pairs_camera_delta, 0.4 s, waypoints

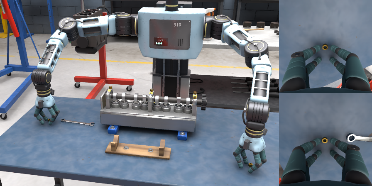R -436 130 1424, 0 91 41, 99 6 -14, 21, tips 19 -18 131, 19 19 131, -19 19 131, -19 -19 131. L 402 266 1104, 1 92 40, 66 30 -69, 22, tips 18 19 131, 19 -19 131, -19 -18 131, -19 19 131. Base. Camera 1516, -1 -91 -41

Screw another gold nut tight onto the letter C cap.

R: position x=+0 y=+2 z=+0 rotation rx=+0.0 ry=+0.4 rz=+0.3 grip=-21 thumb thumb_x=+0 thumb_y=+6 thumb_z=+0 index index_x=+0 index_y=-8 index_z=+0 middle middle_x=+0 middle_y=-7 middle_z=+0 ring ring_x=+0 ring_y=+7 ring_z=+0 | L: position x=+0 y=+2 z=+1 rotation rx=+0.0 ry=+0.3 rz=+0.3 grip=-13 thumb thumb_x=+0 thumb_y=-8 thumb_z=+0 index index_x=+0 index_y=+6 index_z=+0 middle middle_x=+0 middle_y=+7 middle_z=+0 ring ring_x=+0 ring_y=-7 ring_z=+0 | base forward=+0 left=+0 turn_left=+0.0
